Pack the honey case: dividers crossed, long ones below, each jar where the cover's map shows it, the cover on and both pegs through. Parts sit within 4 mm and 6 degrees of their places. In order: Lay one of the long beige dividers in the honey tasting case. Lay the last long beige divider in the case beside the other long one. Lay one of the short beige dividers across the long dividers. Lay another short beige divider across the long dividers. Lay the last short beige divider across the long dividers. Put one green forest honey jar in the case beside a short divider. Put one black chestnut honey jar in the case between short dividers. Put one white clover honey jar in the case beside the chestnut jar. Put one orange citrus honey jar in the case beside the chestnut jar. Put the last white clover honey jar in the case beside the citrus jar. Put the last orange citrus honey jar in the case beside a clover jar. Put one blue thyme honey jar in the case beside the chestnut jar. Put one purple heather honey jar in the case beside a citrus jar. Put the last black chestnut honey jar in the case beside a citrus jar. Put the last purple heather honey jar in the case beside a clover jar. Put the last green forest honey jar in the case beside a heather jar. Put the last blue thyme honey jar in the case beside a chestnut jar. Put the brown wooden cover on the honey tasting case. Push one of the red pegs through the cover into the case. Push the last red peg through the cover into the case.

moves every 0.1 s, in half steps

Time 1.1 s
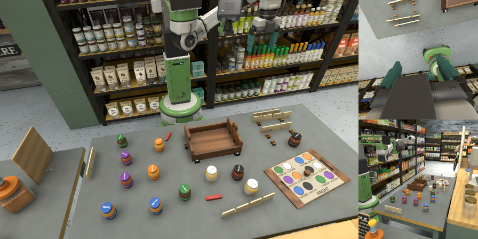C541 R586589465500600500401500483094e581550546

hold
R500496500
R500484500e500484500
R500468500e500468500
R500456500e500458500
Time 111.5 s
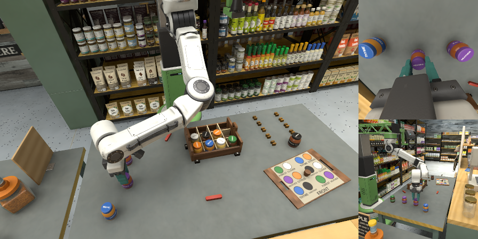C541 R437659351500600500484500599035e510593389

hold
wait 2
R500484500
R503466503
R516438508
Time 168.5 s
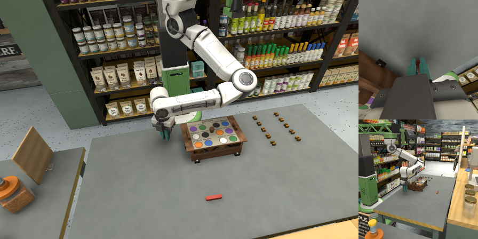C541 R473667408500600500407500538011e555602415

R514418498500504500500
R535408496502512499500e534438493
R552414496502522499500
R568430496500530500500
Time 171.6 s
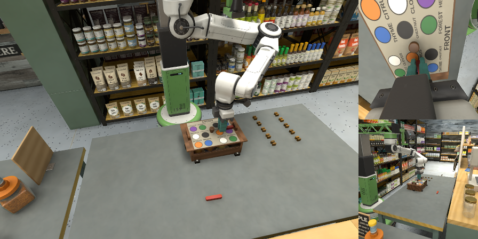C541 R538652403500600500484500599011e590575465

R514500503
R519500505
R526500506
R533500506499500498500
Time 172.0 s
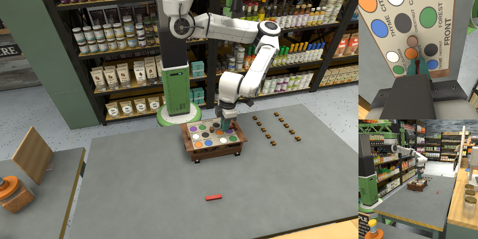C541 R541652404499600500484500599011e590574468

R533500506
R528500506
R521500504
hold
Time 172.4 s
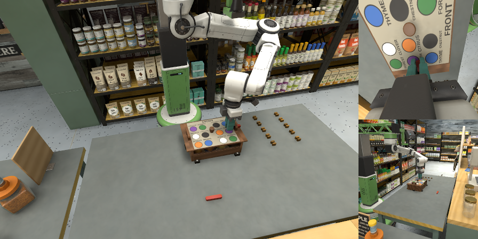C541 R546652404499600500484500599011e590573472

R507500501
hold
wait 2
R507500501
hold
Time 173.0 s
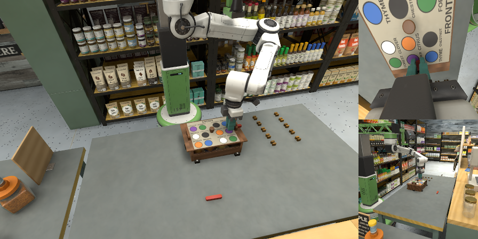C541 R547652405499600500484500599011e590573472

hold
R500500500
R497500499
hold
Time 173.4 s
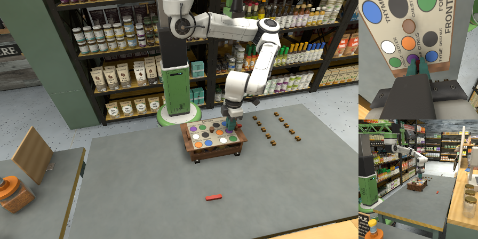C541 R547652405500600500484500599011e590573472

hold
hold
R497500499498500501511
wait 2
R498500501501500502500
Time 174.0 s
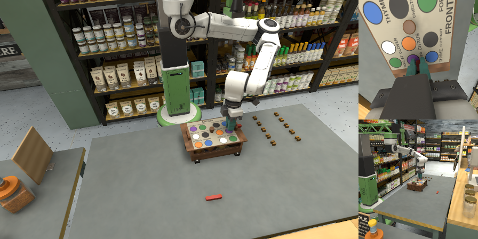C541 R546652404500600499484501599017e590573472

hold
hold
R500490500
R499476498
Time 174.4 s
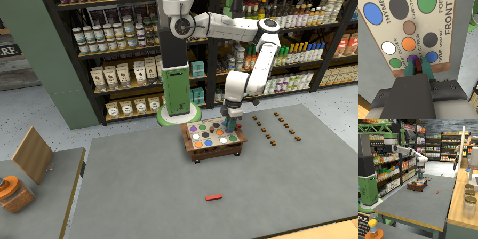C541 R546651404499600500483500599022e590573472

R493460483500500500506e500492485
R481452458e497502456
R469460430e489526427
R458482409e484530403
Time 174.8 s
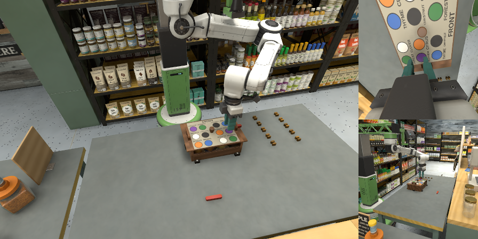C541 R544643399499600500484500599027e590574464

R454504398500502500500e475524387
R453518396
R453526396
R453530396499500498500
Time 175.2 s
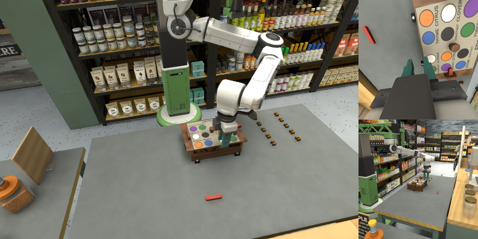C541 R533645375499600500484500599028e583579440

R453532396
R453532396497502499500
R456532397e438510411
R456532397
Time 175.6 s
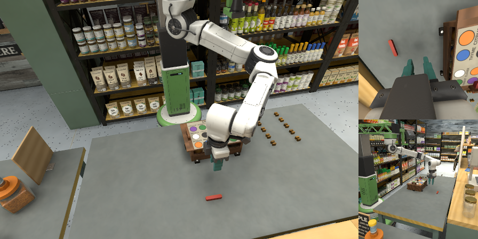C541 R523652353500600500485500599028e570582420

R457532401
R462538412500502500500
R473538435
R486532465497500499500
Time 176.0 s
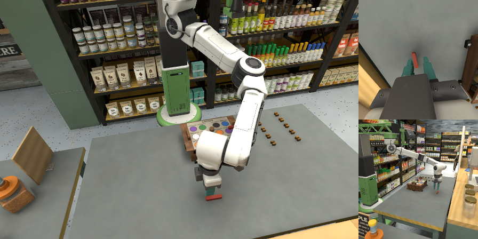C541 R514660335500600502486498599028e555586405

R497520486
R500510496
hold
R500500500
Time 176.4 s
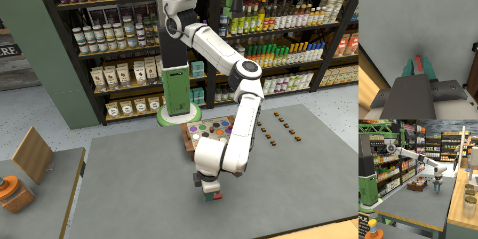C541 R514663333500600500486500599028e553587404

R500500500
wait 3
R502508499500502500500
R504520498
R502530499
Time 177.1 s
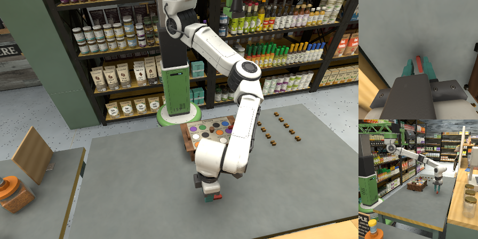C541 R514664333500600500487500599028e552588404

R500532500500500500472
R501526502
R500518500
Re499496498
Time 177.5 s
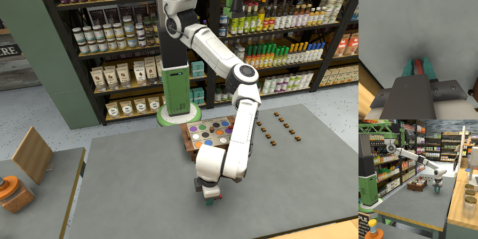C541 R514670333500600500487500599024e551591404

R500502500
hold
hold
hold
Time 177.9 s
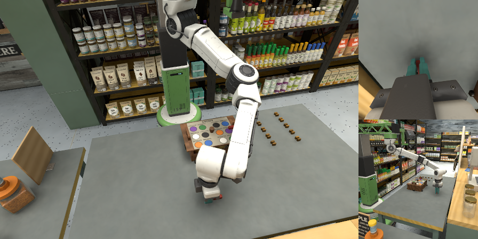C541 R514671333500600500487500599011e551590404

hold
R500484500
R497468503
R491450519
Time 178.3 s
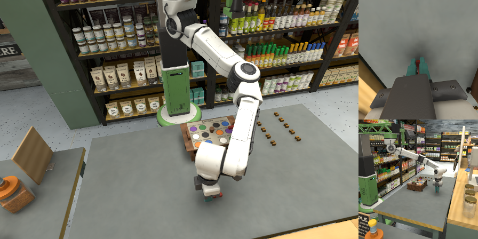C541 R514668333500600500487500599011e552589404

R480442541
R468442565
R456452583e540482529
R451458591e535484527
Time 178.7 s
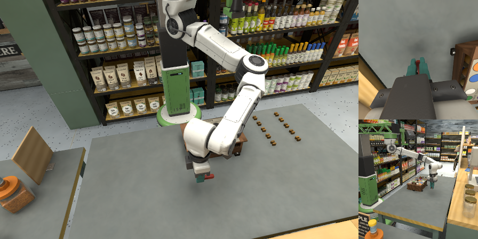C541 R507655348500600499487501599011e560585409

R450460594503498501500e526488522
R451460596e524490521
R451462596
R451462596502498499500
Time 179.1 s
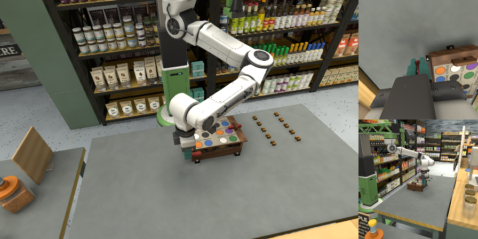C541 R497647368500600500486500599011e565583413

R448466595
R449474597500498500500
R451486596e495508498
R457508580503498501500e490516496
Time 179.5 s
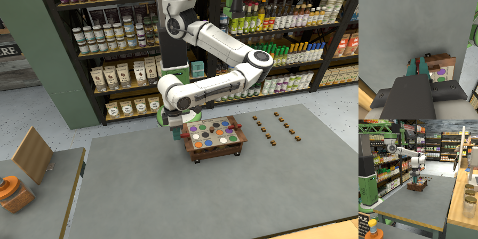C541 R487643388500600499484501599011e565583414

R468530559
R481536534
R491528515
R498516505
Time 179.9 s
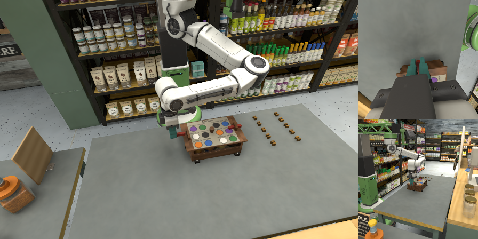C541 R483649394500600500484500599011e563588414

hold
R500500500
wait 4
R502506499
R506514500
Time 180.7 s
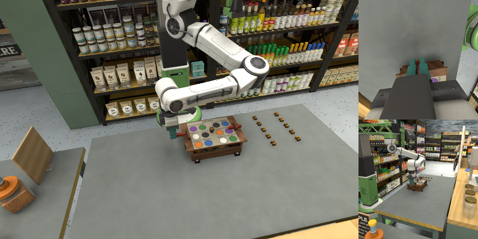C541 R483650394500600500484500599011e563589415

R509512501
R510506503
R512502504
R514500503
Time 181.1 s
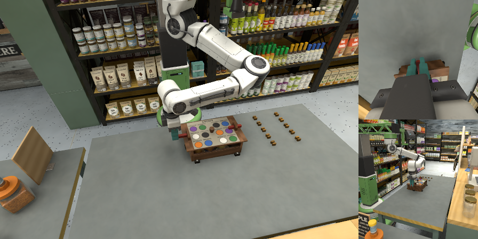C541 R486652394500600500484500599011e565589417

R519498503
R526500505499500498500
R533500506
R533500506
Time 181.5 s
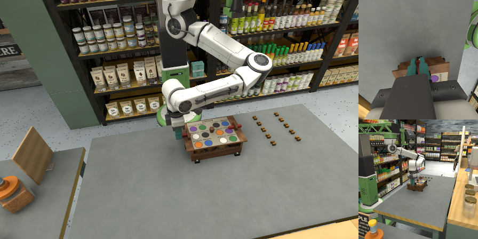C541 R490652395500600500484500599011e568588421

R526500505
R519500503
R512500502
hold
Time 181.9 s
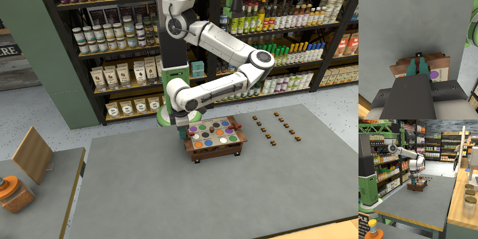C541 R493652396500600500484500599011e571588424

hold
hold
R500500500
hold
R498500501
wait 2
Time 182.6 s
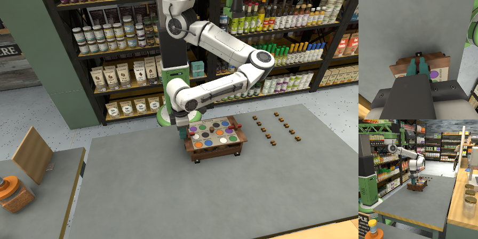C541 R494652396501600500484500599011e571588423

hold
R498500501500500500511
hold
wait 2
R500496500
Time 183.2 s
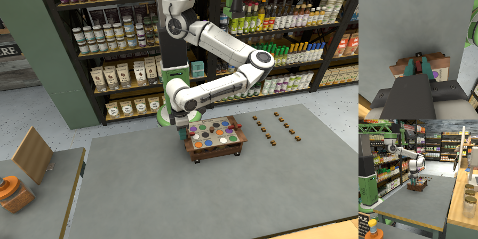C541 R493652396501600500484500599022e571588423

R500484500
R500466500
R500440500
R500418500e507456486
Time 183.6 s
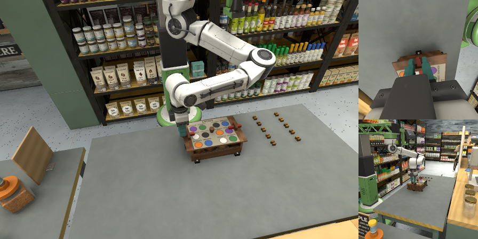C541 R493645396501600500484500599022e571584422

R500410500e506446482
R500416500
R500436500
R500460500
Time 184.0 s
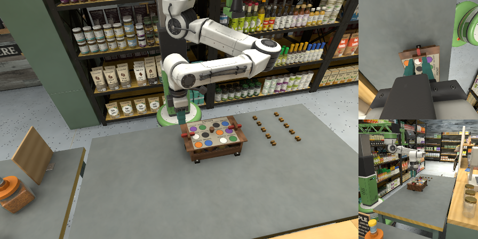C541 R493629396501600500484501599022e572575419

R500482500
R500494500
hold
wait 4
R500502500
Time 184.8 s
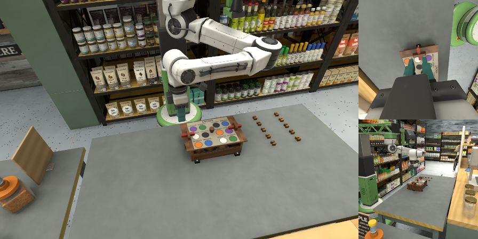C541 R493626396501600500484500599022e572573419

hold
R500500500
hold
hold
